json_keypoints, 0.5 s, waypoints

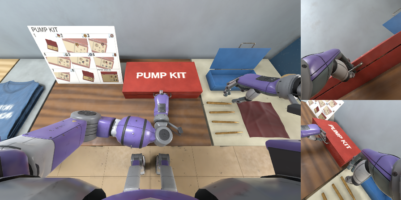R 331 -331 975, 0 0 -100, 90 43 -1, 21, tips 15 29 125, 24 65 125, 6 65 125, -10 40 66. L 398 -63 856, 73 -1 -68, -68 0 -73, 0, tips 15 -42 123, 24 -50 125, 6 -50 123, -10 -43 55. Base. Head 0 63. Camera 133 0 1332, 45 0 -89, 0 -100 0
{"right": {"points": [331.8, -330.4, 1094.7, 313.0, -339.7, 974.8, 349.9, -322.3, 974.6], "thumb": [15.1, 28.7, 124.6], "index": [23.6, 64.6, 125.4], "middle": [6.3, 64.5, 125.1], "ring": [-10.0, 40.2, 65.9]}, "left": {"points": [309.7, -62.4, 937.5, 391.0, -63.2, 848.6, 404.6, -63.2, 863.3], "thumb": [15.1, -42.2, 123.2], "index": [23.8, -50.0, 124.7], "middle": [5.6, -49.9, 123.3], "ring": [-9.9, -43.0, 55.4]}, "base": [0.0, 0.0, 0.000], "head": [0.001, 1.099]}

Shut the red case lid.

{"right": {"points": [331.9, -330.4, 1094.6, 312.9, -339.8, 974.7, 350.1, -322.2, 974.5], "thumb": [15.1, 27.9, 124.6], "index": [23.6, 65.0, 125.5], "ring": [-10.0, 40.2, 66.0]}, "left": {"points": [310.0, -62.5, 932.7, 391.4, -63.3, 844.0, 405.0, -63.3, 858.7], "thumb": [16.2, -49.6, 120.5], "index": [21.8, -45.5, 122.6], "middle": [5.5, -49.9, 122.2], "ring": [-9.9, -42.8, 55.6]}, "base": [-0.1, 0.1, 0.000]}
